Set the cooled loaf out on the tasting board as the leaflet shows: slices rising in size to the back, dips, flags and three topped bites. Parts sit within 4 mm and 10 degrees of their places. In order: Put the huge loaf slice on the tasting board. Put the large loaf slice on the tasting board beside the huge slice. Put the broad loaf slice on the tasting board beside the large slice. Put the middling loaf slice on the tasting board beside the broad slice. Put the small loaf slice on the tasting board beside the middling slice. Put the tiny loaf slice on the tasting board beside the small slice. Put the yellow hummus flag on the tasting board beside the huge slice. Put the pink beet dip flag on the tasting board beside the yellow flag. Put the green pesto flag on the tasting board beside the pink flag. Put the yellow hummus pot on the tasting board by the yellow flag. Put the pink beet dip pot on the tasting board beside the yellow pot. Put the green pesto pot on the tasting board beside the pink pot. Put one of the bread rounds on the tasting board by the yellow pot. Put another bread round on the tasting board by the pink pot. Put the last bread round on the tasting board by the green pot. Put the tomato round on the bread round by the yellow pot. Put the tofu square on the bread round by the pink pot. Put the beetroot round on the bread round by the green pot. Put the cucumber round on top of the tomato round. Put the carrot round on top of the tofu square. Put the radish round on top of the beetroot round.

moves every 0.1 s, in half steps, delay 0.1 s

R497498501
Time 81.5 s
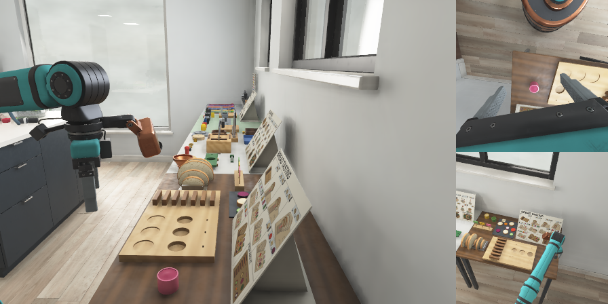C516 R430566395500600500464500593110

R501494513
R507486533500502500500
R518476560500504500500
R525468586500510500500
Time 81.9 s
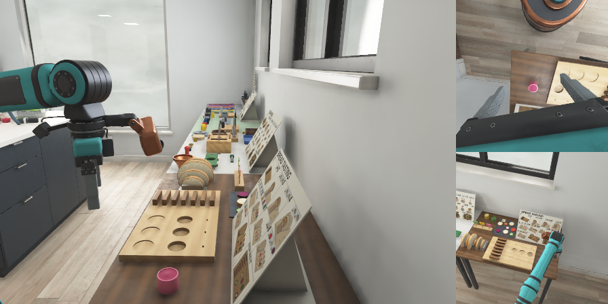C516 R432565399500600500465500594110

R532462608500512500500
R535458621500516500500
R536456626501516498500
R536456626501516498500
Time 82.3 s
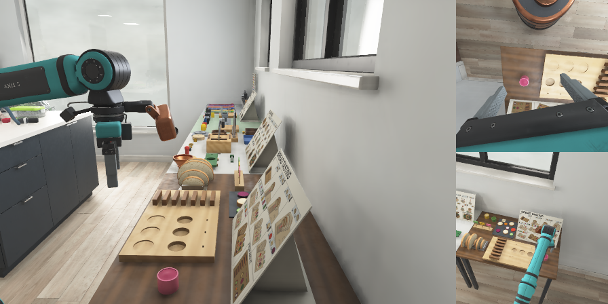C516 R438559417499600499472501596110

R537456627502516499500
R539456628502516501500
R540454627502518500500
R538454627502518500500
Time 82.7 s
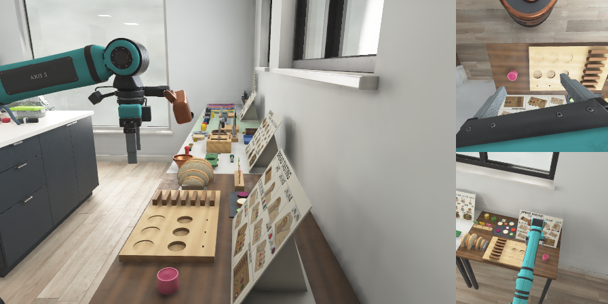C516 R444552437500600499481500598110

R539454627502518500500
R538456628500516498500
R537456628500516500500
R538456627500516500500
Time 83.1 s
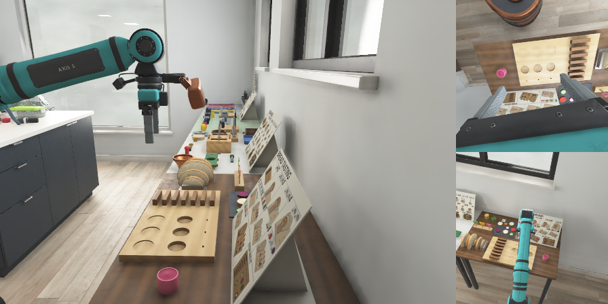C516 R451545457500600499491501600110

R537456624502516500500
R538458619502514500500
R531464606502512500500
R524470585
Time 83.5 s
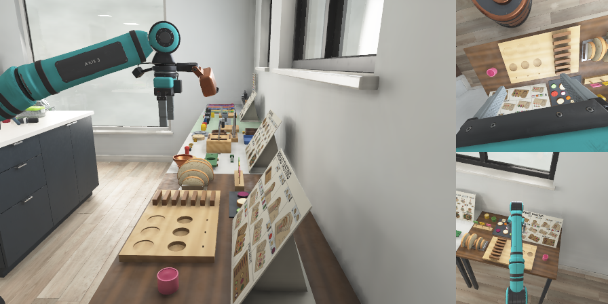C516 R457539476500600499499501600110

R515480556
R506488530
hold
hold
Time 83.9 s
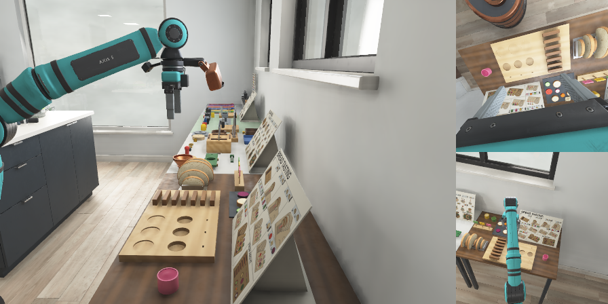C516 R459537484500600500501500600110

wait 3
R498496498
hold
R496494498
R496496498
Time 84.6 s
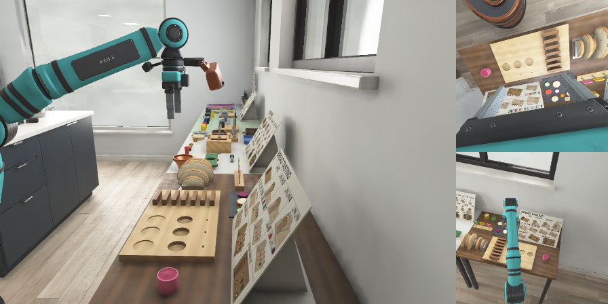C516 R459536484500600500501500600110

hold
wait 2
E490501
E464504
E430508
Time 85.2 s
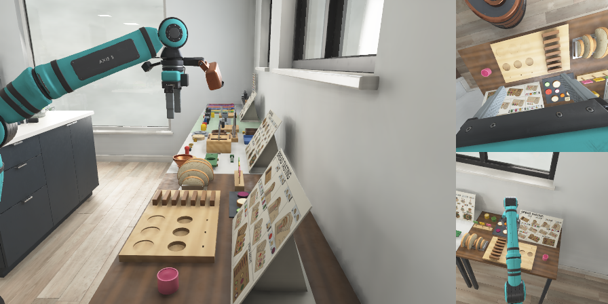C516 R459536483500600500501500600110

E401512
E387513
E393513
E418510
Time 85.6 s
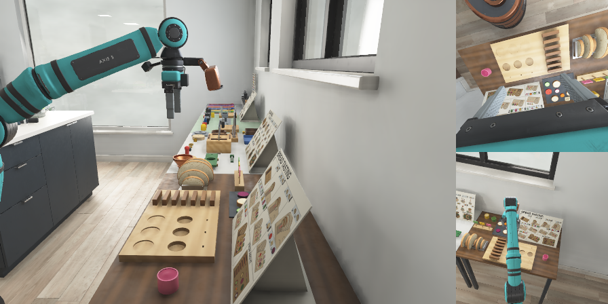C516 R459536483500600500501500600110

hold
hold
hold
hold
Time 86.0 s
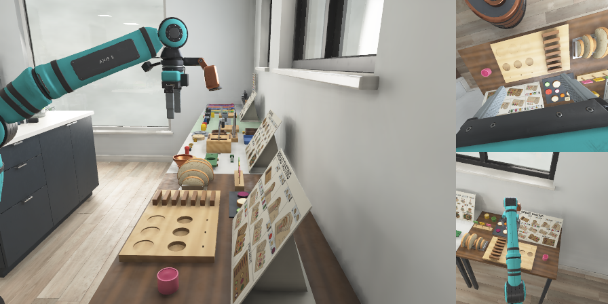C516 R459536483500600500501500600110

hold
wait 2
B501502500
B506507500
B513516500
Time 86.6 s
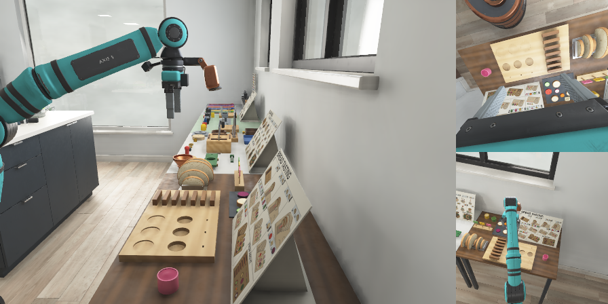C516 R459536484500600500501500600110

B521526500
B527535500
B533541500
B537547500
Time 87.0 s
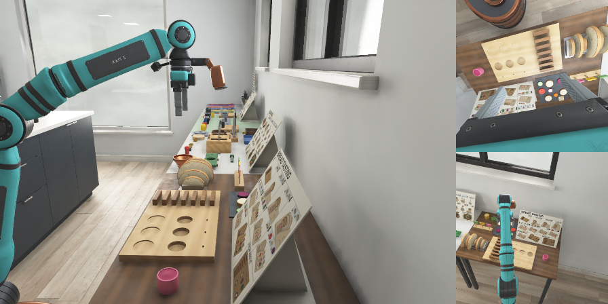C516 R465536501500600500501500600110

B540551500
B542553500
B543553501
B541551501
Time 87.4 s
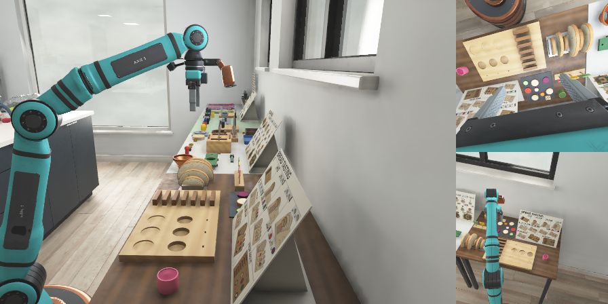C516 R473536528500600500500500600110

B538548500
B535544500
B530537500
B524529500
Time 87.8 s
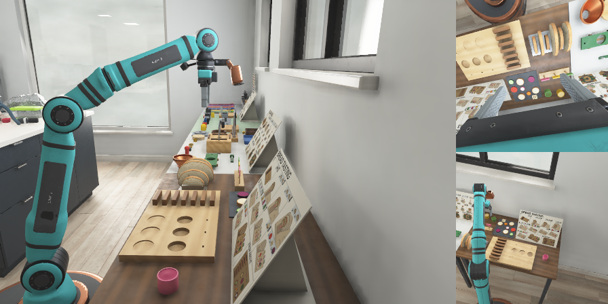C516 R480536551500600500500500600110

B516521500
B509512500
hold
hold
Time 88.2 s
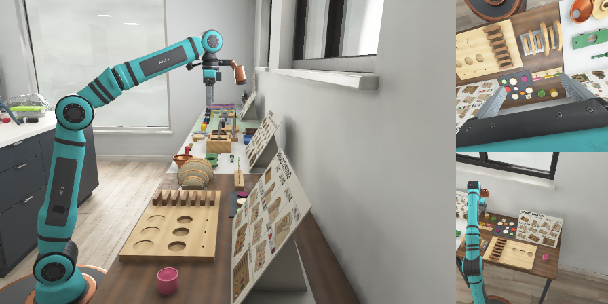C516 R482536558500600500500500600110

hold
hold
hold
hold
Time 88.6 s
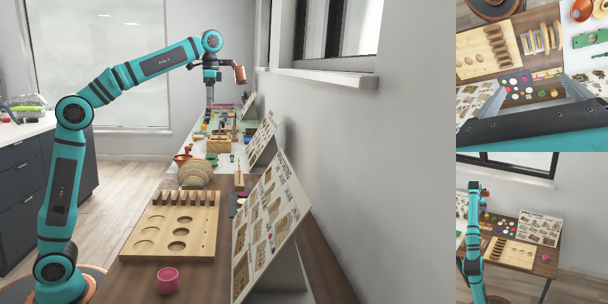C516 R482536557500600500500500600110

hold
R490518508500500500460
R482540516500500500460
R470570530500500500460
R464590540500500500460
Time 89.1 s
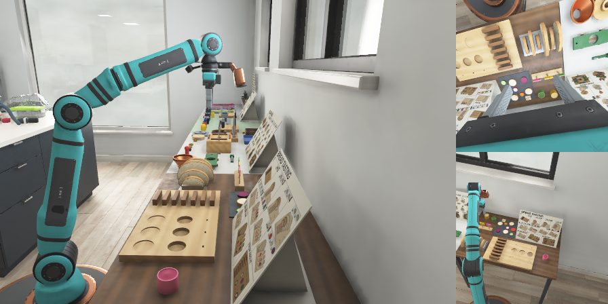C516 R480542560499600500500500600068

R456606546500500500460
R454614550500500498480
R452618550
R452620552
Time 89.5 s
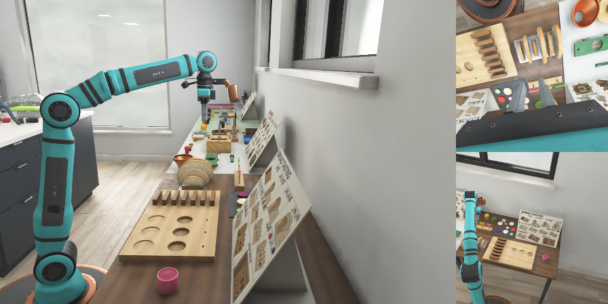C516 R474559567500600499500501600027

R454620550
R454620550
R458618546
R460614540
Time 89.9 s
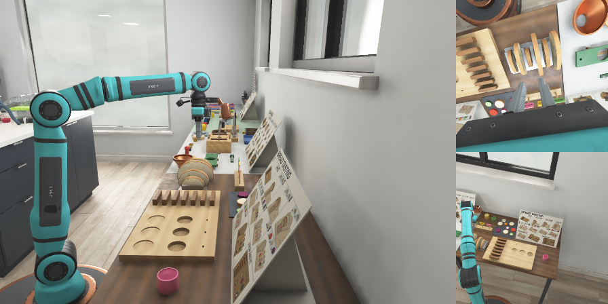C516 R467579575500600499500501600027

R470598530
R478576520
R488544510
R494520504
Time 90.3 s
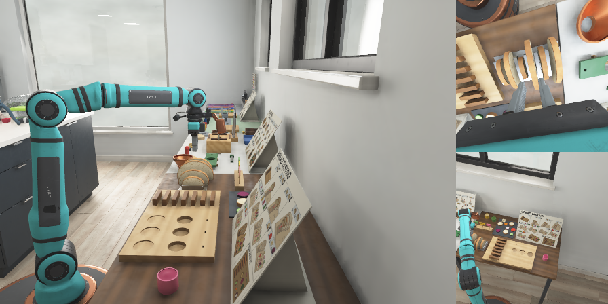C516 R463593580500600499500501600027

hold
hold
hold
R498520500
R498542502
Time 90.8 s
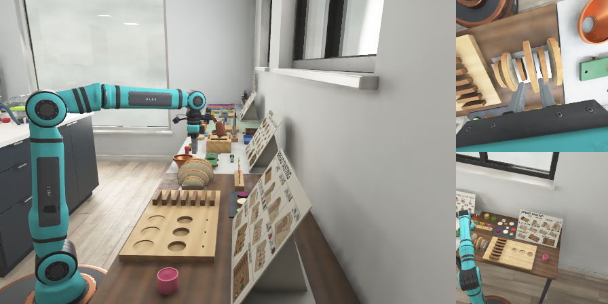C516 R463594580500600500500500600027

R498560502500498500500
R498562500
R500554498
R498544498
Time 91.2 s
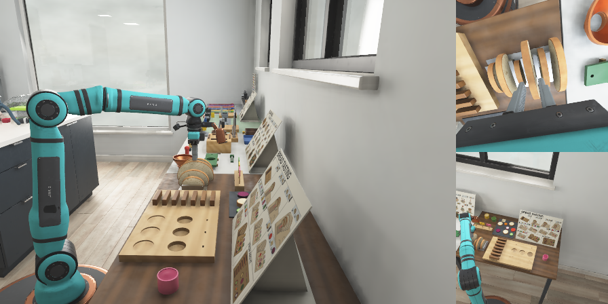C516 R463604580500600500500500600027

R498528498
hold
hold
hold
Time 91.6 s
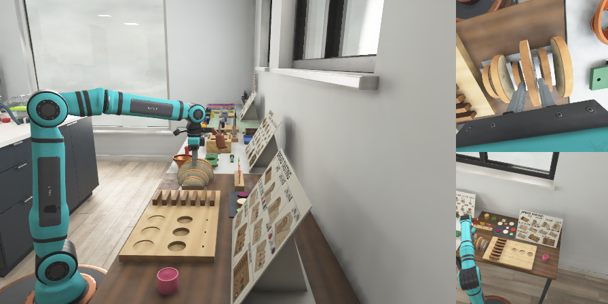C516 R463608580500600500500500600027

hold
R500498498500500500485
hold
hold
hold
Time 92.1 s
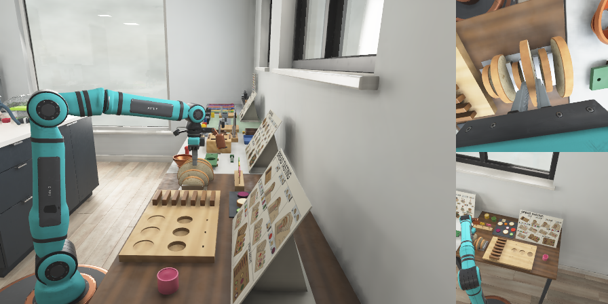C516 R463608580500600500500500600015

R498488500500500500495
R498474500500500500504
R498452500
R498436498
R498420496502506500500
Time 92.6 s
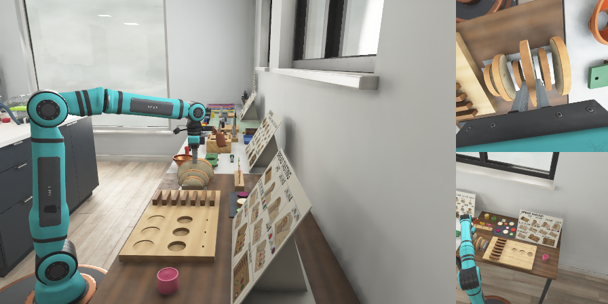C516 R463604580500600500500500600015

R498408494502516500500
R496408488500524500500
R496416480500526500500
R497436480500520500500
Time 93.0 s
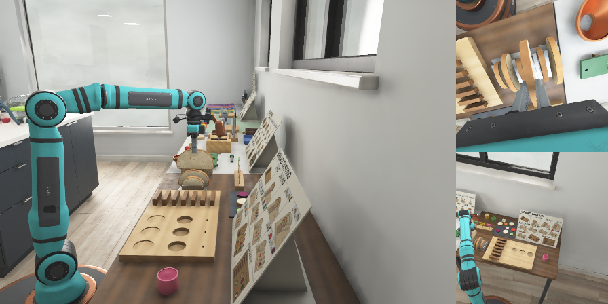C516 R463590579500600500508500600015

R497462486500512500500
R497482492
hold
hold
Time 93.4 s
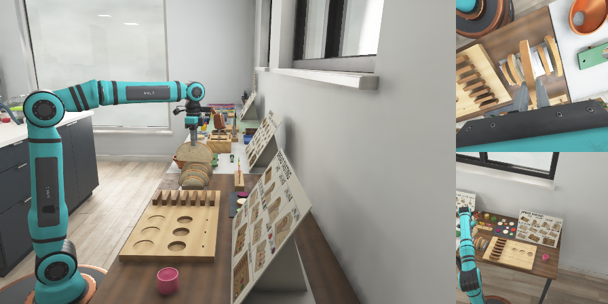C516 R462584577500600500515500599015

hold
R507498477500508500500
R513498453500518500500
R520498434500530500500
R521498425500542500500
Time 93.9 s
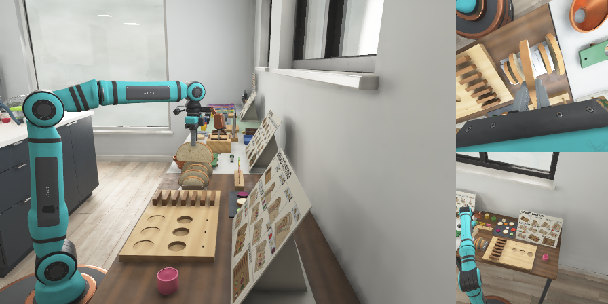C516 R464584573500600500521500598015

R521498423500548500500
R522498420498552501500
R523496419498552501500
R522496419498552501500
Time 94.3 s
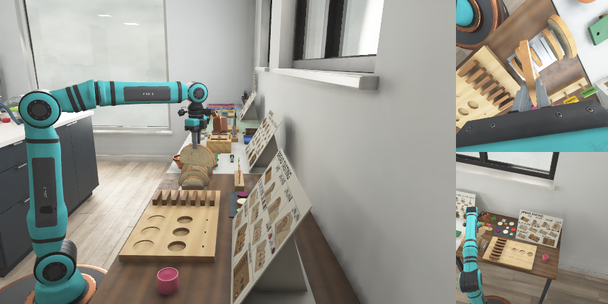C516 R468584561500600500545500589015

R523496421499552498500
R521498422499552498500
R521498421499552498500
R522498422500552500500
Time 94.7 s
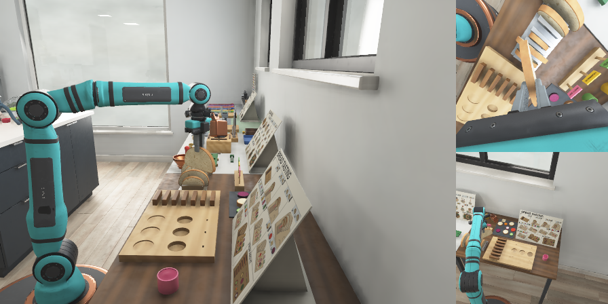C516 R471584549500600500569500572015

R523500422500552500500
R524502421499552502500
R522504422497552500500
R522506422498552499500
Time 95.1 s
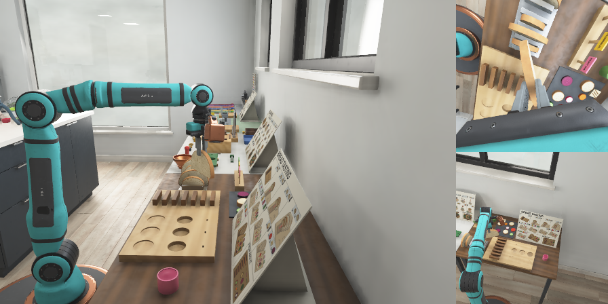C516 R475585536500600501587500549015

R520508423498552499500
R520514424500552500500
R521522427500552500500
R521532431500550500500
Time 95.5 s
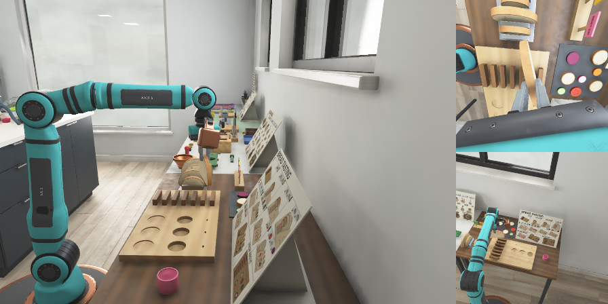C516 R479587524500600501598500522015

R515542442498540500500
R511546459498528500500
R505536476
R500520490
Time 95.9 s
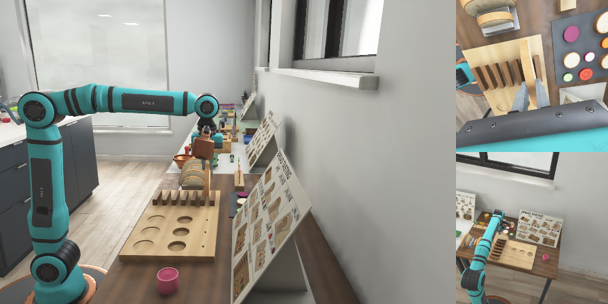C516 R482594515500600500600500501015

hold
hold
hold
hold
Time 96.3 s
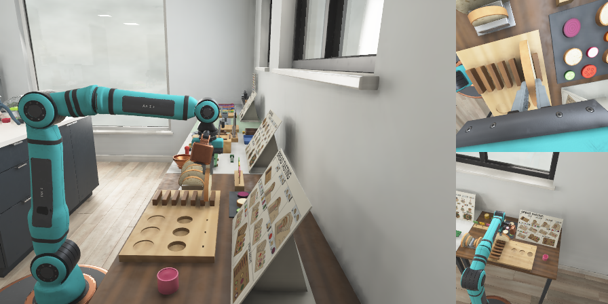C516 R482595514500600500600500499015

hold
hold
R498496502
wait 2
R498502502
R498508502
R498522502
R498534502
R498540502
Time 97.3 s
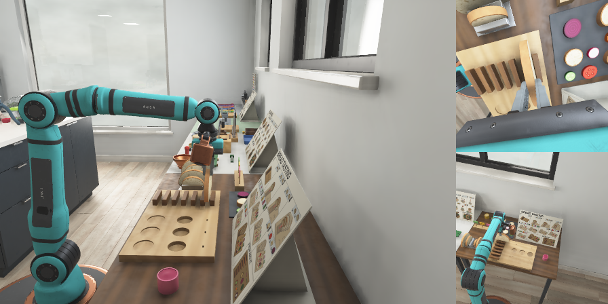C516 R482598515500600500600500499015

R498538502
R496526500
hold
hold
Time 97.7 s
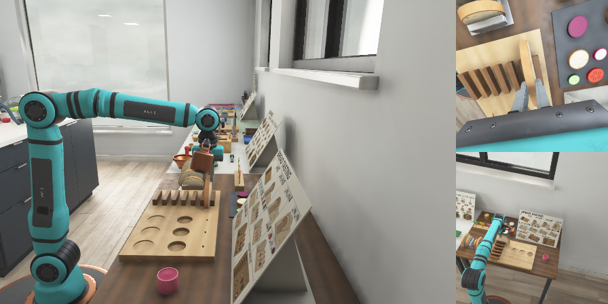C516 R482604515500600500600500499015

hold
hold
R498498502500500500515
R498498502500500500511
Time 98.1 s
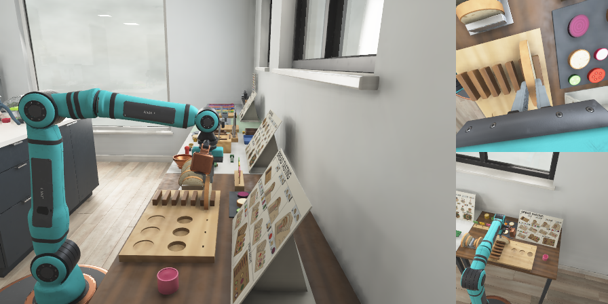C516 R482604515500600500600500499028

hold
R498498500
R498486500
R498464500
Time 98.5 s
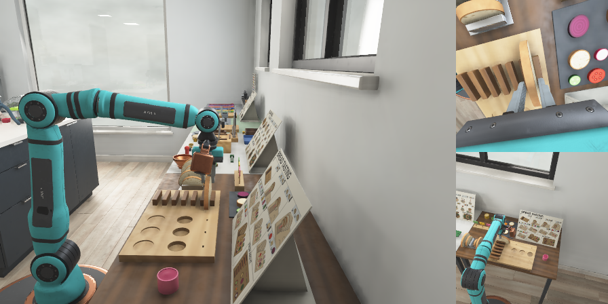C516 R482604515500600500600500499026

R496442506500498500500
R494428518500492500500
R490430536500482500500
R486440558500470500500
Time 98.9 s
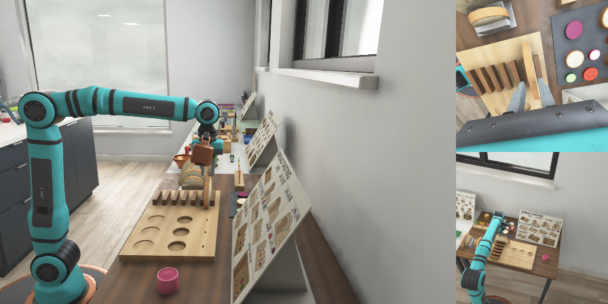C516 R482594517500600500600500503026

R482456573500460500500
R478468583500452500500
R476478588500450500500
R476482589502450500500
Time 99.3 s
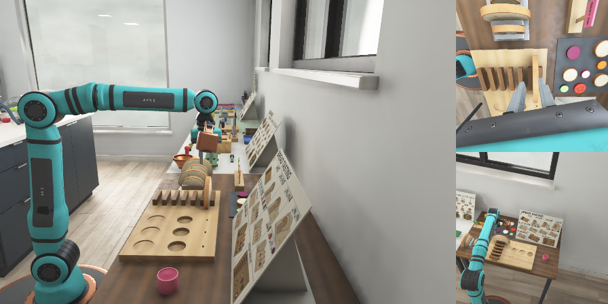C516 R479588529500600499596500527026

R477486589502450501500
R477490589502450501500
R478492591500450500500
R478494590501450498500
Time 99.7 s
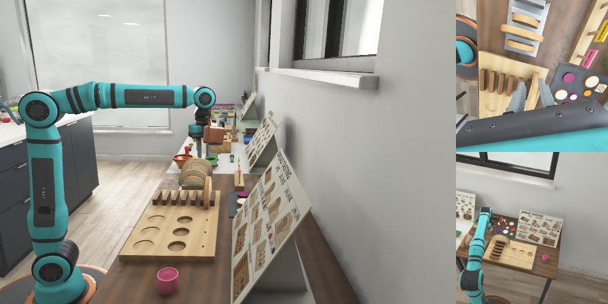C516 R476587543499600499585501552026

R478494590501450498500
R476496589503450500500
R476498589502452501500
R477500588501452501500
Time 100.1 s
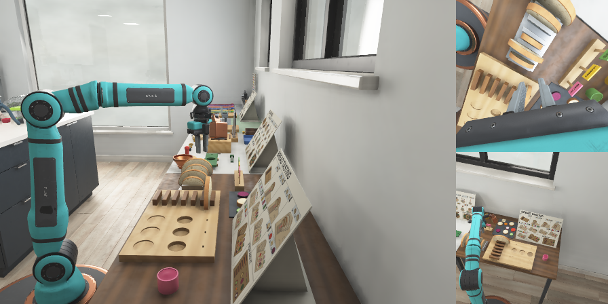C516 R472586558500600500568500574026

R478500588501452501500
R478500587502450499500
R477502589502450499500
R476504589502450499500
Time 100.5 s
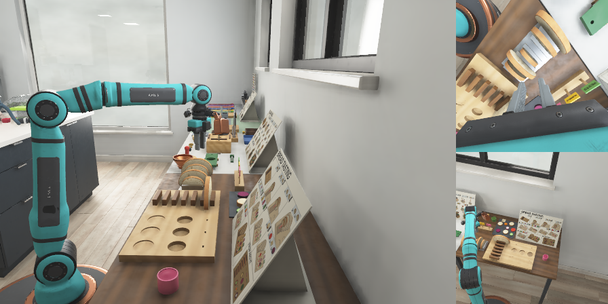C516 R469587572500600499545500589026

R478508590502450499500
R478510587501450502500
R479516587501452502500
R477524587501454502500
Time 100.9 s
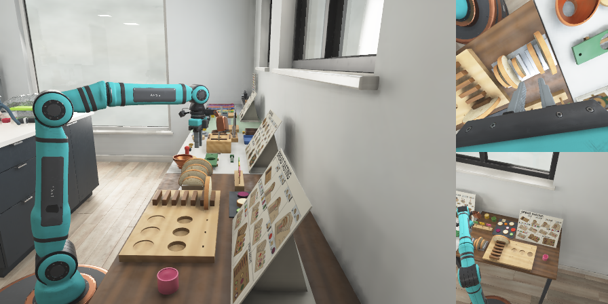C516 R466589586500600499519501598026

R480534577502462500500
R483542559502472500500
R488538537
R492524518
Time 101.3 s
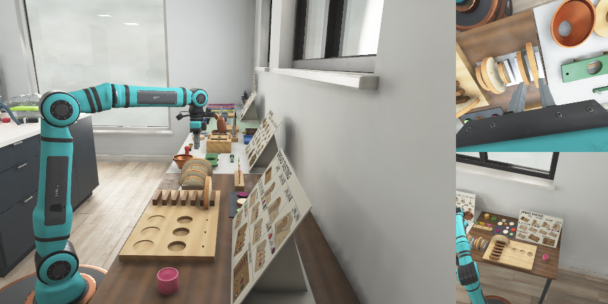C516 R463595597500600499501501600026

hold
hold
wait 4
R500496496
hold
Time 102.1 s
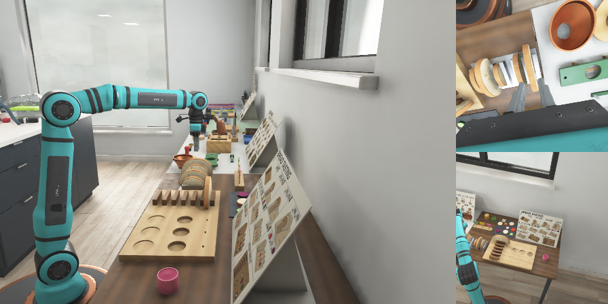C516 R463596598500600500500500600026

hold
hold
R498520496
R498542496
R498560496
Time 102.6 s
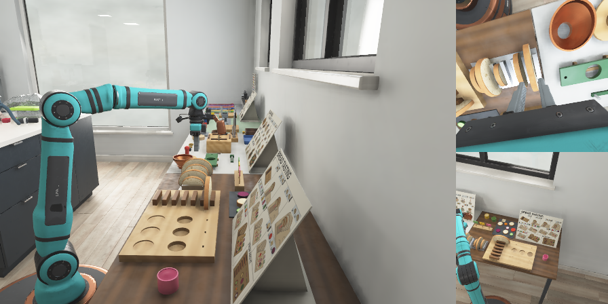C516 R463598598500600500500500600026

R498564496
R498556498
R498544498
R498528498
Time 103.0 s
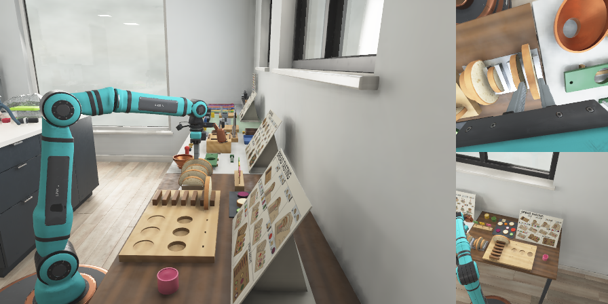C516 R463608598500600500500500600026

hold
hold
hold
hold
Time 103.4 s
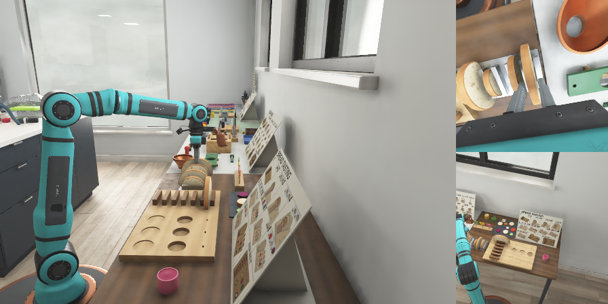C516 R463610598500600500500500600026

R498498498500500500485
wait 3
R498494498
R498482498500500500495
R500464498
